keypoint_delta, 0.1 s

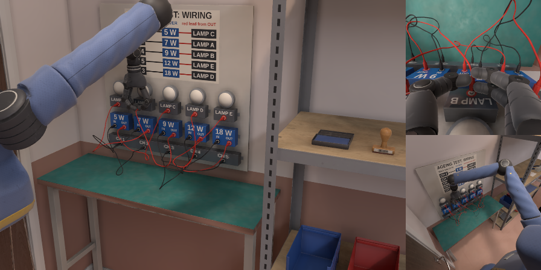R -296 513 1895, 3 100 6, -89 -1 45, 0, tips 0 -15 159, 15 5 160, -15 11 161. Base. Camera 817, 0 32 95, 100 0 0

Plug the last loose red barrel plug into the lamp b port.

R503499506496500502504500498t500509495i500493496m500492496 B500500500
